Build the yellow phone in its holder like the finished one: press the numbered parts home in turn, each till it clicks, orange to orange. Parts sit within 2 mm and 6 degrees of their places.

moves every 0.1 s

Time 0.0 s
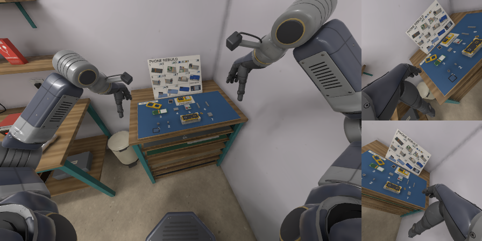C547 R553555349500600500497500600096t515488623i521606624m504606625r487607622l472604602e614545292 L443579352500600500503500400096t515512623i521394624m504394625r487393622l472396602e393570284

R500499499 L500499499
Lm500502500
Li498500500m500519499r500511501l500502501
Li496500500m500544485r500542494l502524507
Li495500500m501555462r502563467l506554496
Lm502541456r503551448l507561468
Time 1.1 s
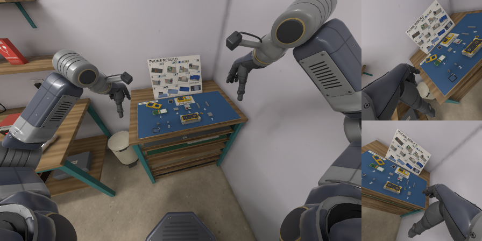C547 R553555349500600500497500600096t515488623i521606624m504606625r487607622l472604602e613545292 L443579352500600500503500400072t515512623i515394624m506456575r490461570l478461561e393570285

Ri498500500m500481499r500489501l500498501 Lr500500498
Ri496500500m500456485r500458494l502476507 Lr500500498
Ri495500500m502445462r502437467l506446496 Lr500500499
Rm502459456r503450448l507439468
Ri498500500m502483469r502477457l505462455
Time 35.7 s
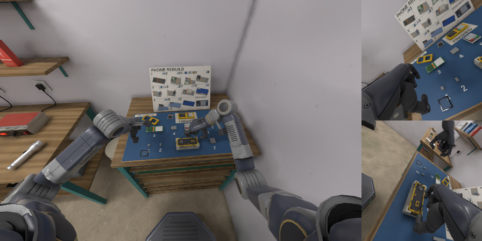C547 R526628346500600500401500512032t517516607i515583607m506543574r490540566l479539560e569617285 L453616342500600500509500400029t516483607i516423608m507457574r490460566l479461560e396596270

R545477494500532500500t500501500i501495500 L521517537
R551483494500536500500 L521518538
R552484495500536500500t500502500i500495501 L520519540
R551484495500536500500i500498500 L520519539e522495527
R551484495500537499500 L518519537
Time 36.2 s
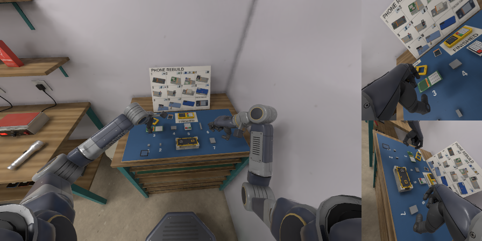C547 R554618344499600500431499572025t517519607i516575608m506543574r490540566l479539560e573622275 L463627364500600500509500400029t516484607i516423608m507457574r490460566l479461560e407595286

R551484495499537499500 L514520527
R550484495499536499500 L509521516
R545486495500532499500 L504517507
R538488496500527500500 L501511502
R527491498500519500500 L500506500
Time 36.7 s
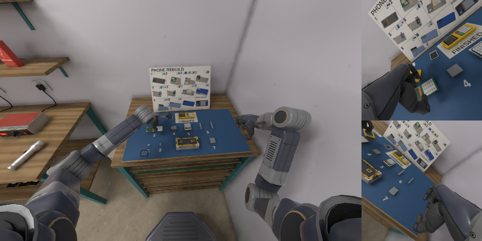C547 R578611342499600500484500599025t517519607i516575607m506543574r490540566l479539560e576622273 L467636371500600500509500400029t516484607i516423608m507457574r490460566l479461560e413597290

R516494499500511499500
R507497499500505499500
hold
hold
R500500499500500500500
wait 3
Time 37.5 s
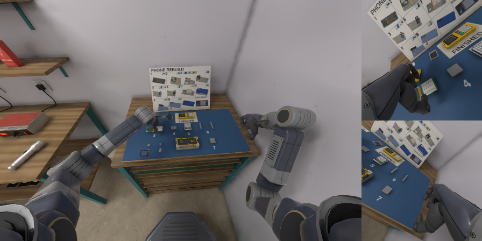C547 R581610342499600500491500600025t517519607i516575607m506543574r490540566l479539560e577621274 L467636371500600501509501400029t516484607i516423608m507457574r490460566l479461560e413597290

L500505499
L500510499
L500511498500499500500
L499509499e501500500
L500508499
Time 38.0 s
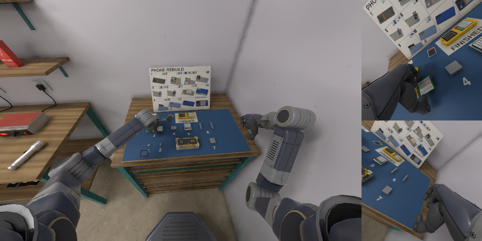C547 R581610342499600500491500600025t517519607i516575607m506543574r490540566l479539560e577621274 L467641371500600500510500401029t516484607i516423608m507457574r490460566l479461560e413599289

L500506499
hold
L499500499
hold
hold
L500500499t500495499i500504500
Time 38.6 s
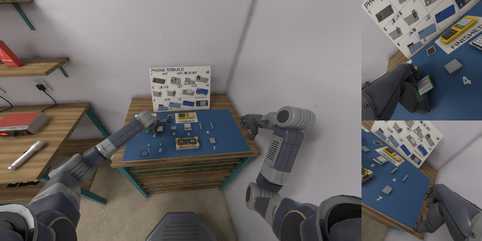C547 R581610342499600500491500600025t517519607i516575607m506543574r490540566l479539560e577621274 L467642371500600501510501400029t516484607i516423608m507457574r490460566l479461560e413599288

Lt500494499i500505500
Lt501495499
Lt501497500i501505500
Lt500501500i500501500
Lt500499500i501503499m500500498r500500498l500500498
Lm500500497r500500497l501500497
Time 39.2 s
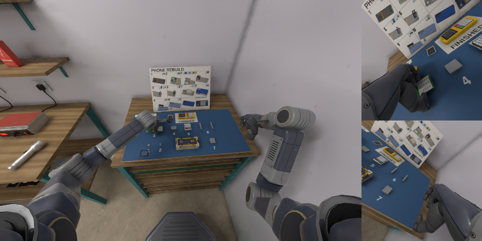C547 R581610342499600500491500600025t517519607i516575607m506543574r490540566l479539560e577621274 L467643371500600501510501400023t516480606i517428608m507457574r490460566l479461559e413599288

Lt500496499i500504499m500500497
L500499499m500500497r500500497l501500497
L500495499i500505499m500500497r500500497
L501489499m500500497l500500498
L507481496m500500497r499500497l500500498
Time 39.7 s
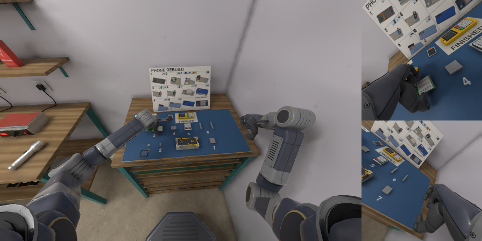C547 R581610342499600500491500600025t517519607i516575607m506543574r490540566l479539560e577621274 L467640371500600500510500401022t516479606i517428608m507457568r491460561l479461555e413598289

L515477491
L528483483m500500497r500499498l500499498
L540490478e516497514
L545495475
R500499499 L545495475m500499499r499499499l500499499
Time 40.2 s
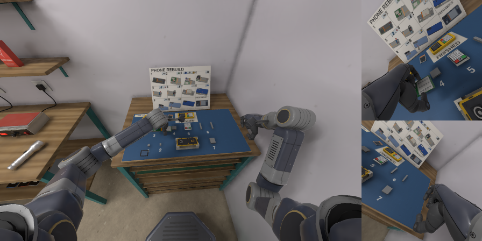C547 R581610342499600500491500600025t517519607i516575607m506543574r490540566l479539560e577621274 L484633362500600501510501401022t516479607i517428608m507457565r490459558l479460553e420597295

L545495475
L544495475e530497515
L544495475499501500500e531495514
L543495476e534496512
L537497479e531498509
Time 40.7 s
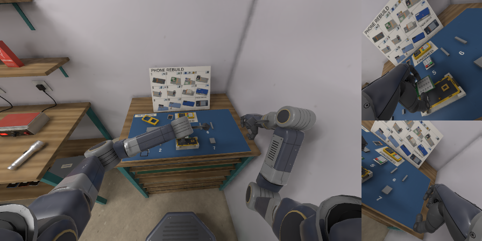C547 R581610342499600500491500600025t517519607i516575607m506543574r490540566l479539560e576621274 L508630349500600500509500400022t516479607i517428608m507456564r490458558l478459552e436596302

L528500483e525499506
L516504490
L506507496
hold
L499501499
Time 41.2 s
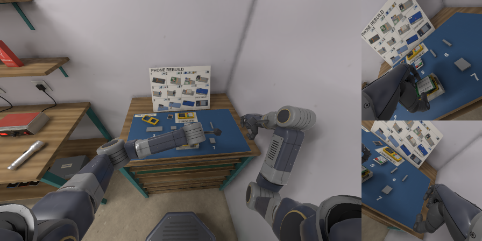C547 R581610342499600500491500600025t517519607i516575607m506543574r490540566l479539560e576621274 L517632345500600500509500400022t516479607i517428608m507456564r490458558l478459552e443596303

L499500499
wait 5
L498499499
hold
hold
hold
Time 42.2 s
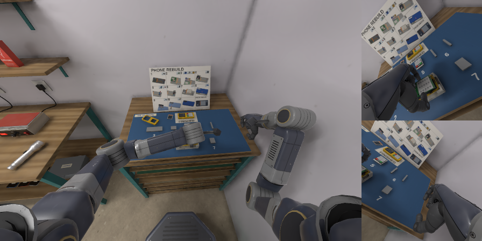C547 R581610342499600500491500600025t517519607i516575607m506543574r490540566l479539560e576621274 L516632345500600500509500400022t516479607i517428608m507456564r490458558l478459552e443597303

L499503499
L499505499
L499506499
L499506500
L499506500
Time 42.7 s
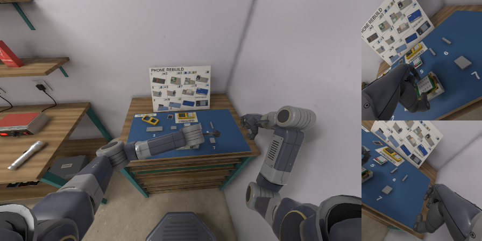C547 R581610342499600500491500600025t517519607i516575607m506543574r490540566l479539560e577621274 L517635345500600500509500400022t516479606i517428608m507456564r490458558l478459552e443598302

L499505499
L499504499
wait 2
Lt500498500i500502500
Lt500500501i500501500
L499502499t500502500i500499500
Lt499503500i500497500
Lt499504500i499495500
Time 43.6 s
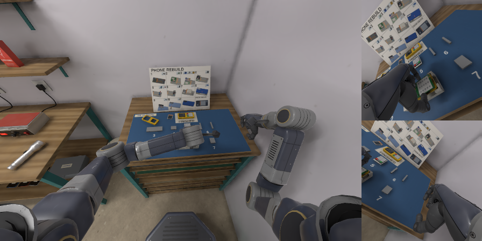C547 R581610342499600500491500600025t517519607i516575607m506543574r490540566l479539560e576621274 L516636345500600500509500400026t516481607i517426607m507456564r490458558l478459552e442598302

Lt499504501i499495501
Lt500502500m500500502r500500502l500501501
Lm500501504
L500497499m500500506r501502503l500501502
L500494499m500500506r501502504l501501505
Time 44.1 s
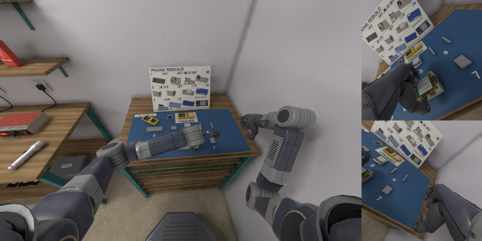C547 R581610342499600500491500600025t517519607i516575607m506543574r490540566l479539560e576621274 L516636345500600500509500400030t516484607i516423608m507456569r490460560l478460554e443598302

L499492499m500500505
L499492499m500500504r500500502
L499493499r500500502l500500502
Ll500500502
Lr500500502
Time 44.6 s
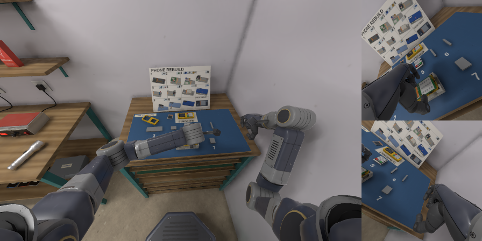C547 R581610342499600500491500600025t517519607i516575607m506543574r490540566l479539560e576621274 L516633345500600500509500400030t516484607i516423608m507456574r491460565l479461559e443597302

hold
Lr499499501
Lt501492500i501508500
L499501499t502488499i502512500
Li502512500r500500501
L499501500t501493500i501505500
L499501500t500496500i500504500
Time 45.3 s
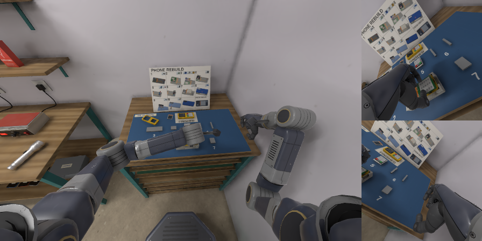C547 R581610342499600500491500600025t517519607i516575607m506543574r490540566l479539560e576621274 L516633345500600500509500400013t517473606i518435608m507456574r490460566l479461559e443597302

L499501499t500497500
L499501499t499505499i500503499r500500499
L499501499t500501500i500501500r500500499
L499502499t500501500i500501500
L500504499t501496499i501503499m500500499r500500499l500500499
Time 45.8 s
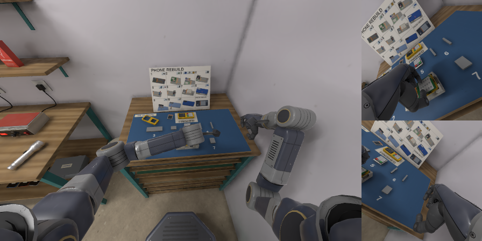C547 R581610342499600500491500600025t517519607i516575607m506543574r490540566l479539560e576621274 L516635345500600500509500400010t517472606i518438608m507456574r490460565l479461559e443598302

L500506499t500499500i500501500m499500500r500500501l501500500
L500509499t500498499i500502499r500499500e498500499
L499512498500501500500t500497499i500503499m500500497r500499498l500500498
L499516498t501495499i501504499r500500497l500500497
L499518497m500500497r500500497
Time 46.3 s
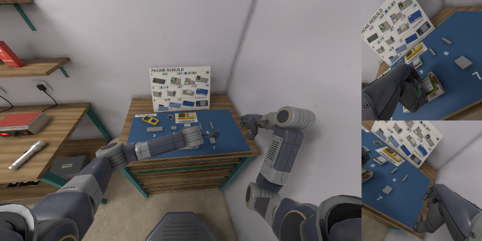C546 R581610342499600500491500600025t517519607i516575607m506543574r490540566l479539560e576621274 L517637346501600502509502400004t517467604i519440605m506456572r490459564l479461558e442599302

L499519497m500500497r500500497l501499498
L499519497t500501503i499500503m500500497r500500497l501499498
Lt500503505i498497505m500500497l500499498
Li498495506m500500497r500500497l500500498
L498518496t500505506r500499498
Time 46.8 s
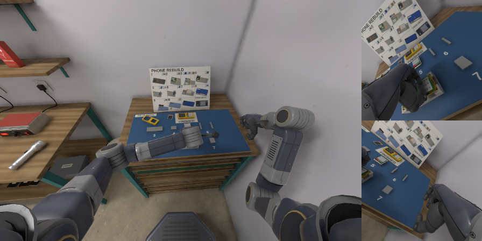C546 R581610343499600500491500600025t517519607i516575607m506543574r490540566l479539560e576621275 L517637347501600502509502400000t517462600i520445601m506456566r490459559l479460554e442599302

Lt500506506i498494506m500500501r500499500
L498512496t500507506i498493506l500500501
L498501496t499511507i497487507m500500502r500500503
L495489501t498517506i496481506m500500502r500500504l500500502
L490479511499501501500t498517505i497481504m500500502r500500504l501502503
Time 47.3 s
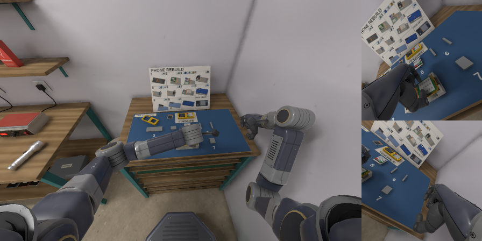C547 R581610342499600500491500600025t517519607i516575607m506543574r490540566l479539560e576621274 L515634347500600500508500400017t516475606i517430607m506456568r490459562l478460555e442598302

L484480524500503500500t498513502i498488500m500500506l501502503e488485508
L477491537500504500500t499507500i499495500r500500502l500501503
L473501544500505500500t500503499i500499500l500500502
L472504547500505500500t501500499r500501501
L471504547501505500500t501500500r500501501e488492501
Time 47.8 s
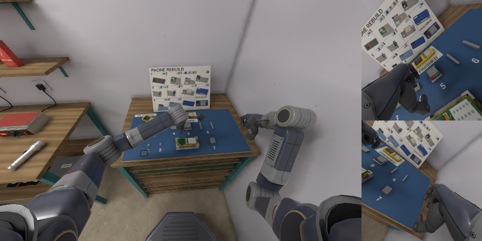C547 R581610342499600500491500600025t517519607i516575607m506543574r490540566l479539560e577621274 L502632369499600499500499400029t515483607i516422607m506456574r490459565l479461559e435592304

L471504546501505499500e490490503
L472504546501505499500e496489505
L472505547501505500500l500500501e502489506
L474505544501505500500e506489507
L477505537501504500500
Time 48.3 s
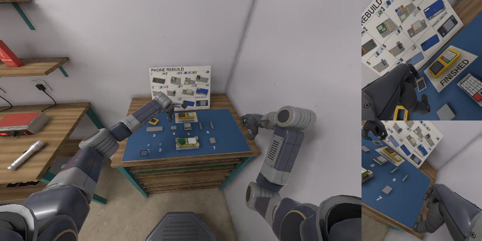C547 R581610342499600500491500600025t517519607i516575607m506543574r490540566l479539560e577621274 L487634394500600500490499400029t516484607i516423607m506456574r490460566l479461560e433586307

L484506526501503500500
L493508512
L498508503
hold
L499500499
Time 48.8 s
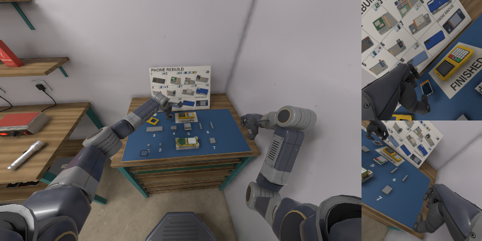C547 R581610342499600500491500600025t517519607i516575607m506543574r490540566l479539560e577621274 L484638399500600500488500401029t516484607i516423607m506456574r490460566l479461560e436585308

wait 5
L501499498
hold
hold
hold
L499505499
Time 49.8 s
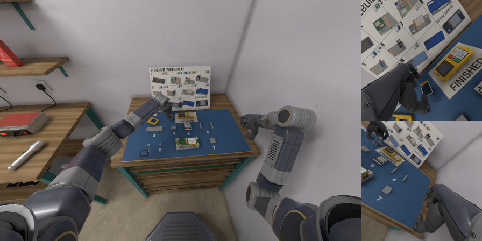C547 R581610342499600500491500600025t517519607i516575607m506543574r490540566l479539560e577621274 L484638399500600500488500401029t516484607i516423607m506456574r490460566l479461560e436585308

L500511499
L500512499
L500510498
L499508498
L499506499
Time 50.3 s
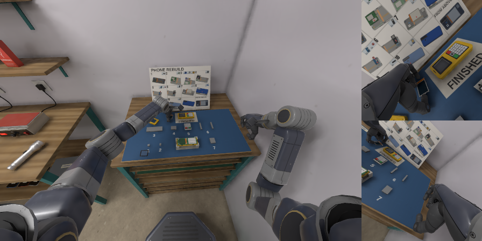C547 R581610342499600500491500600025t517519607i516575607m506543574r490540566l479539560e577621274 L484643399500600500489500401029t516484607i516423607m506456574r490460566l479461560e438588307

L500503499
L500502499
hold
hold
Lt501494499i500505500
hold
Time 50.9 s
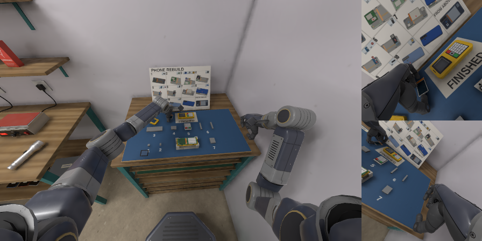C547 R581610342499600500491500600025t517519607i516575607m506543574r490540566l479539560e577621274 L485644400500600500488500401028t516483607i516423607m506456574r490460566l479461560e438588307

hold
Li501505500
Lt500502500i500501500
Lt500499500i500503500m500500498r500500498l500499498
Li500503499m500500497r500500497l501500497
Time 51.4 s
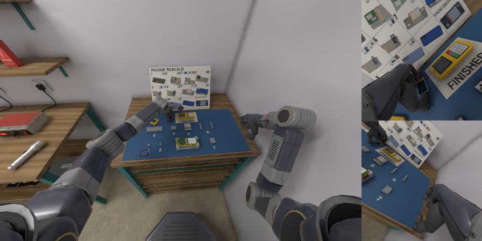C547 R581610342499600500491500600025t517519607i516575607m506543574r490540566l479539560e577621274 L485644400500600501489501401024t516479606i516426607m506456574r490460565l479461559e438588307

Li500504500m500500497l501500497
L499498498t500497499i500505499m500500497r500500497l501499497
L499493498m500500497r500500497l500500497
L501485494500504500500t501496499i501504499m500500497l500500498
L505477486500509500500m500500497r500500497l500500498
